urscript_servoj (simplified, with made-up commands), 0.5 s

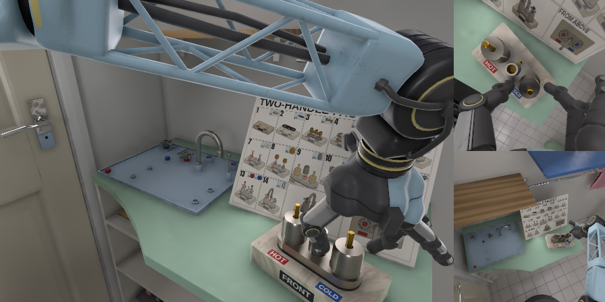R joints 18 17 -22 90 23 70 9, 642 -336 934, 25 13 -96, 56 -83 4, 58, tips 0 -42 176, 30 123 158, 0 40 178, -30 123 158. Torso joints 171. Camera 249 -393 1250, 72 56 -40, 61 -79 -1
servoj([0.3183, 0.2908, -0.3905, 1.5633, 0.3938, 1.2168, 0.1619])
rq_move(157)
set_thumb([0.000, -0.042, 0.176])
set_index([0.030, 0.123, 0.158])
set_middle([0.000, 0.040, 0.178])
set_ring([-0.030, 0.123, 0.158])
set_torso([0.171])

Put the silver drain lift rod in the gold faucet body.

servoj([0.1691, 0.1673, -0.3520, 1.6311, 0.2053, 1.1192, 0.2314])
rq_move(156)
set_index([0.030, 0.124, 0.157])
set_ring([-0.030, 0.124, 0.158])
